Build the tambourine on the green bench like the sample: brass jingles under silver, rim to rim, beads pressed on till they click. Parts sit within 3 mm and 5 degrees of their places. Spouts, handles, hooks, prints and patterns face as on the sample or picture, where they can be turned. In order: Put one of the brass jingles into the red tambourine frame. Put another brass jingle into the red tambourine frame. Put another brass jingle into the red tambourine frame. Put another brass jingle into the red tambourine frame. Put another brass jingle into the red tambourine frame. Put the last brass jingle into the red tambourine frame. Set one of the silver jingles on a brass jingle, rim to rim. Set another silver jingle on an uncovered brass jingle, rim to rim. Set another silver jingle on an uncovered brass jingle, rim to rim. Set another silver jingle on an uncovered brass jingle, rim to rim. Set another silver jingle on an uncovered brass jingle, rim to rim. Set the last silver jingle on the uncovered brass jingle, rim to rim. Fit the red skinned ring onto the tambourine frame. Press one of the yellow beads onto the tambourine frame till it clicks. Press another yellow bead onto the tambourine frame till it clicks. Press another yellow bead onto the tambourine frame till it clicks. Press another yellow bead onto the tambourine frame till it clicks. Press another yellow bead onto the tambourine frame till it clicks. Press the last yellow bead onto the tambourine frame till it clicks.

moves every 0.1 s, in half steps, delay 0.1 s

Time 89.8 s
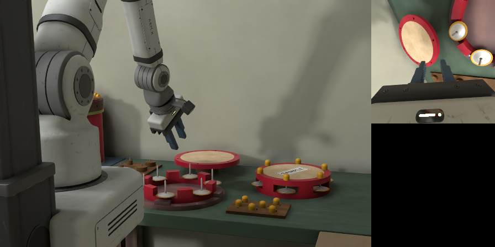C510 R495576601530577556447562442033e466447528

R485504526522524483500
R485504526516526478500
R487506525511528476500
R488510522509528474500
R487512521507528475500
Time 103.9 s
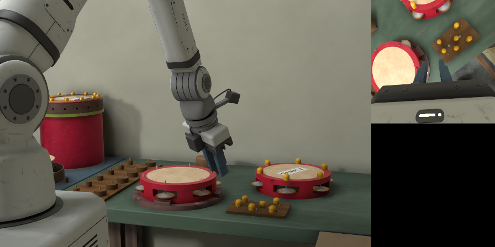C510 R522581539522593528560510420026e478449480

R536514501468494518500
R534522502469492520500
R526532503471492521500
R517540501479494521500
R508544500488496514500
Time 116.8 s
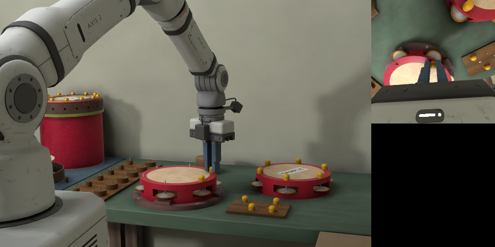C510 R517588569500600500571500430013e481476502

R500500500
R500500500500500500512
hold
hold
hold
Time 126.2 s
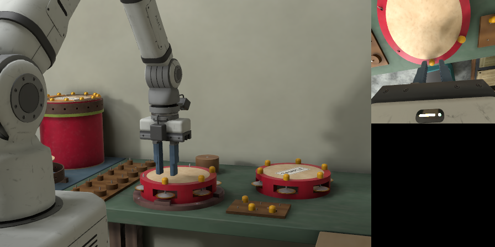C510 R494582543500600501588500453026e468452489

R576494476500534500500
R576498476500538500500
R573500478500540500500
R569500479498540501500
R567502479498538501500
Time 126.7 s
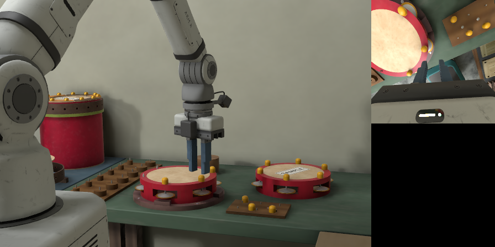C510 R512581538499600501570501428026e479454485

R569506481499538498500
R569512481499538498500
R567526479500538500500
R563540481502538499500
R550548485500530500500
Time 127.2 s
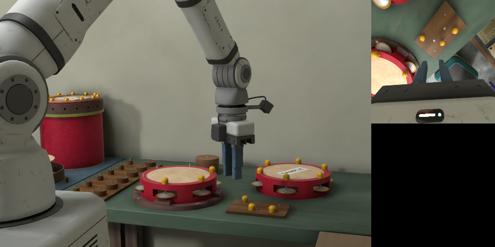C510 R532587533500600500536500407026e490460484

R532546490500522500500
R515528495
R504510499
hold
hold
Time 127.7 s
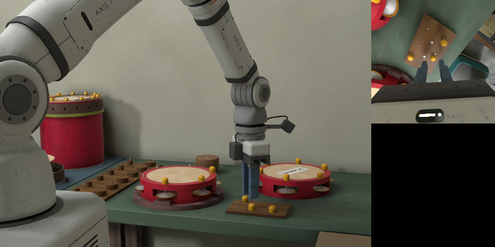C510 R537593531500600500527500404026e494465485

R500510500
R499520498
R499528498
R499530498
R500524500
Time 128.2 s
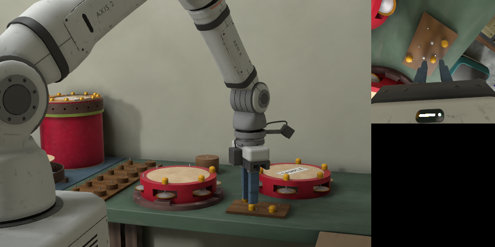C510 R536598531500600500527500404026e496469487

R500514500
hold
hold
R500500500500502500474
hold
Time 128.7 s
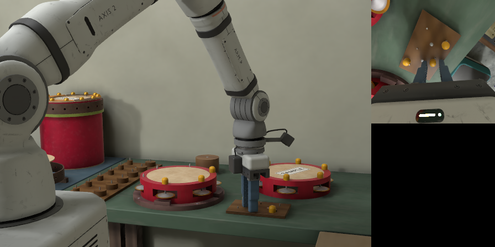C510 R536601531500600500527500404026e496470487

R500500500500500500500
hold
hold
hold
R500496500
R500480500
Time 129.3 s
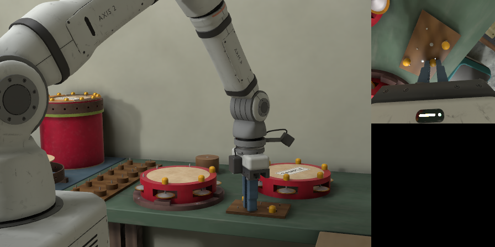C510 R537600531500600500527500404014e496470487

R500458500
R496432507
R487416521
R472426544
R459448565
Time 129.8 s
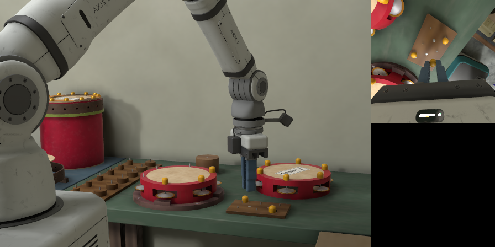C510 R534584536500600501527500404014e489461485

R450476582
R446492590
R442500591
R444502590
R444500590
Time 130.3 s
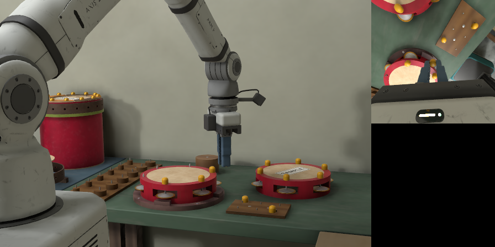C510 R520580557500600500527500404014e481466496

R444500590
R444500590
R447500585
R457500570
R468500552
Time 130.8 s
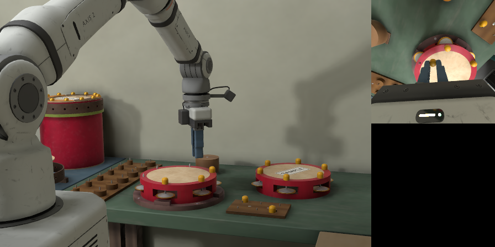C510 R505581582500600500527500404014e473477507

R483500526
R496500507
hold
hold
R499506496
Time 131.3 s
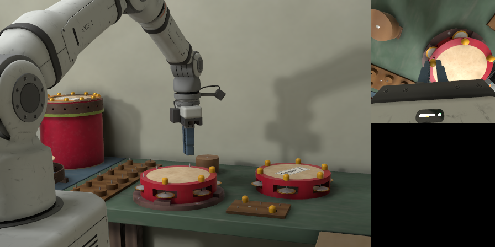C510 R503581586500600500527500404014e472479509

R496514495
R497520497
R500522500
R500522500
R500520500
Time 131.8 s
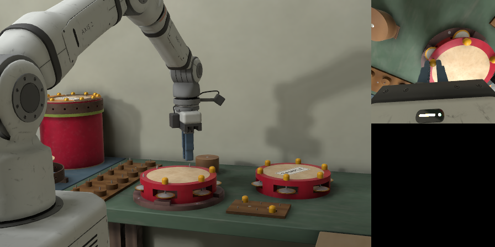C510 R502586585500600500527500404014e472481510

R500520500
R500520500
R500514500
hold
hold
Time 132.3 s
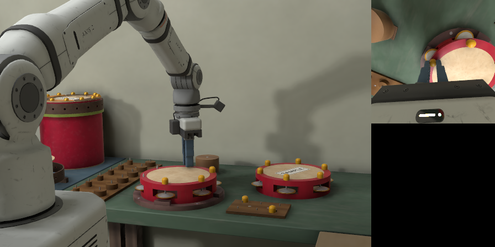C510 R502588585501600501527500404014e472483510

R500508500
R500504500
R500502500
R500502500501500502512
hold
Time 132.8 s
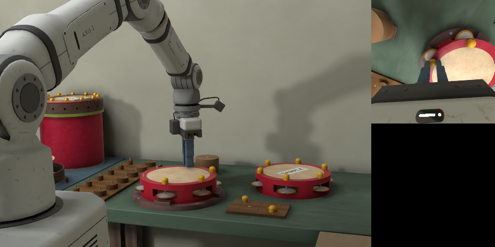C510 R502588585500600500527500404014e472483510

R500502500500500500500
hold
hold
hold
hold
R500482500
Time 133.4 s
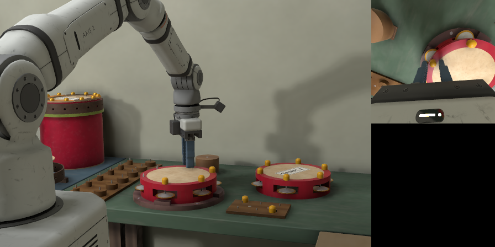C510 R502589585500600500527500404026e472483510

R503466497
R516462483
R529472464
R547484442
R561492427
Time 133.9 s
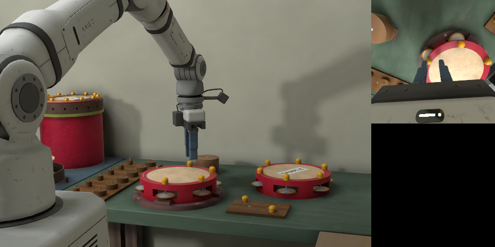C510 R508581578500600500527500404026e475475505

R568496421
R568500421
R566504421
R566510421
R561528427
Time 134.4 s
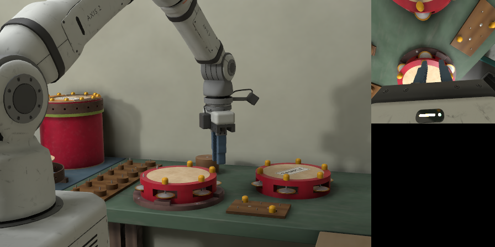C510 R526582557500600501527501404026e485468494

R553546435
R538552453
R523544472
R509526489
hold
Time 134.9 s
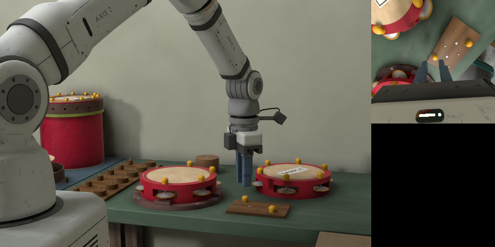C510 R535593546499600500527501404026e492472492

hold
hold
hold
R499510498
R499520496
R499526496
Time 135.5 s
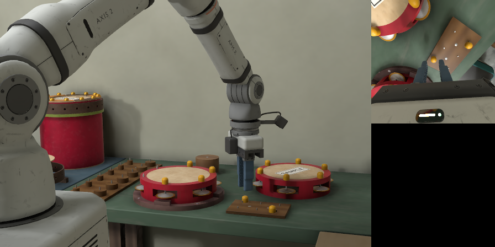C510 R535595546500600500527501404026e493473492

R499526498
R500520500
R500512500
hold
hold
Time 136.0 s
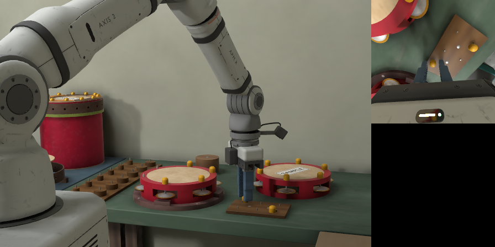C510 R535600546500600500527500404026e494476494

R500500500500500500474
hold
hold
hold
hold
hold
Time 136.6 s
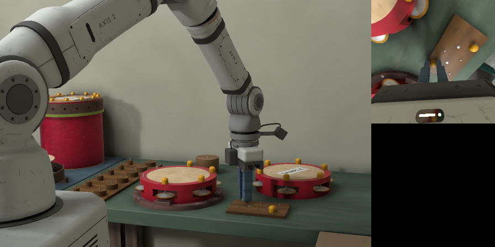C510 R535600546500600500527500404014e494476494

R500496500
R500480500
R498460501
R492434500
R478416505
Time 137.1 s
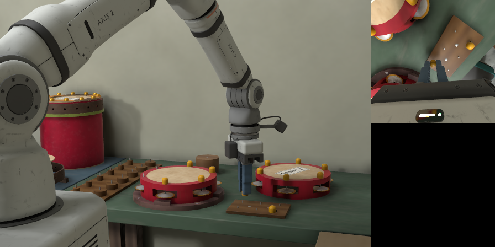C510 R535592546500600501527501404014e491470492

R454424512
R426448519
R410474526
R402490528
R399498527
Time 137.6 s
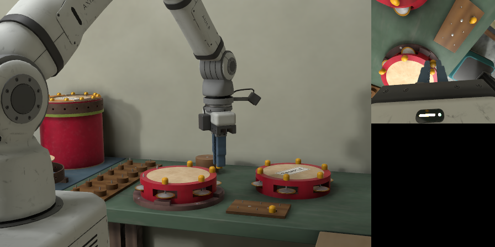C510 R512579552500600500527500404014e479459491

R399500527
R399500527
R399500527
R399500527
R403498526
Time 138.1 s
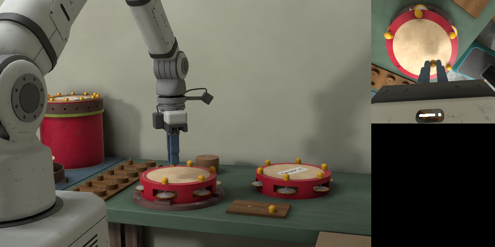C510 R488579558500600500527500404014e464456495

R420498520
R444500515
R471500507
hold
hold
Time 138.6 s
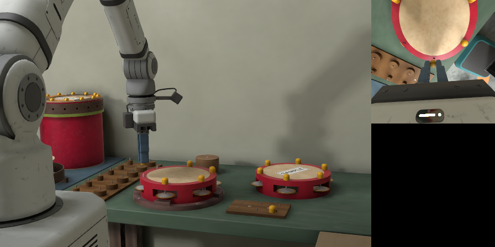C510 R475579561500600500527500404014e457455497

hold
R499508498
R497516497
R497522497
R499522498
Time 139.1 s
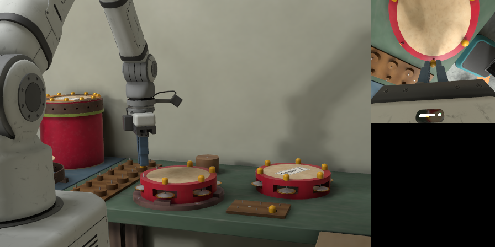C510 R474583561500600500527500404014e458457498

R500522500
R500520500
R500520500
R500520500
R500514500
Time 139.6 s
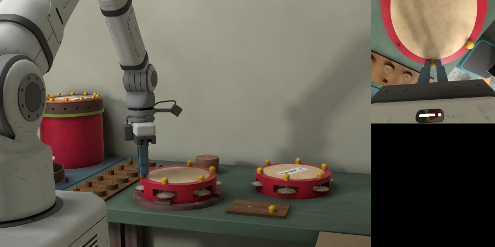C510 R474587561500600501527501404014e458460500

hold
hold
R502506499
R502502499
R502500499
R502500499500500500512
